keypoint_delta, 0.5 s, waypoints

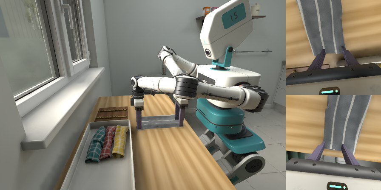R 212 470 817, 1 100 1, -10 -1 99, 67. L -32 470 795, -1 100 1, 10 1 -99, 67. Base. Camera 485, -1 34 94, 100 1 0

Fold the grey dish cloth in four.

R499502506501500491499500508 L499503504502500493501500507 B500500500
